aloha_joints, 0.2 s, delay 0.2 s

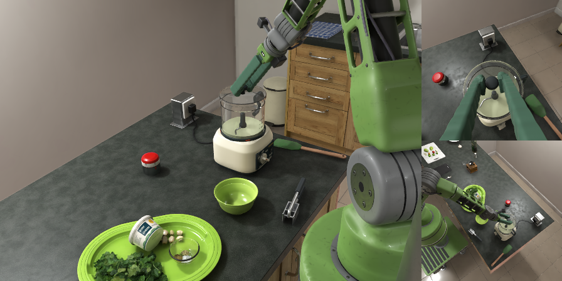R joints 50 30 104 62 20 98, 610 -498 1174, 59 -25 -77, -38 -92 0, 30. Torso joints 129. Camera 38 595 1733, 46 -71 -53, -85 -52 -5
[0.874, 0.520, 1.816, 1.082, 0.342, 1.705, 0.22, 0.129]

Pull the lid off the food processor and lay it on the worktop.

[0.874, 0.511, 1.813, 1.054, 0.349, 1.734, 0.00, 0.129]
